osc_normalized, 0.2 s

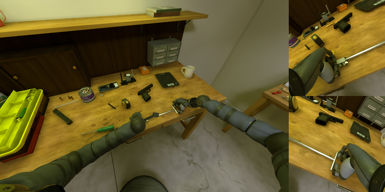R 593 -202 -3, -10 23 -97, 91 41 1, 11, tips 15 29 107, 17 66 107, 7 43 74, -10 40 66, -21 39 60. L 480 40 -6, 11 -20 -97, -90 -44 -1, 0, tips 15 -38 104, 18 -61 106, 6 -44 64, -10 -41 58, -21 -40 52. Head 3 46. Camera 129 4 615, 69 4 -72, 5 -100 0

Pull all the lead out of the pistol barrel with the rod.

[0.000, 0.000, 0.000, 0.000, 0.000, 0.000, 0.76, 0.012, -0.001, -0.001, 0.000, 0.000, 0.000, 0.000, 0.000, 0.000, 0.000, 0.000, 0.000, 0.000, 0.000, 0.000, 0.000, 0.000, 0.000, 0.000, 0.000, 0.000, 1.00, 0.000, 0.000, 0.000, 0.000, 0.000, 0.000, 0.000, 0.000, 0.000, -0.002, -0.008, -0.008, -0.002, -0.006, -0.007, 0.000, 0.000]
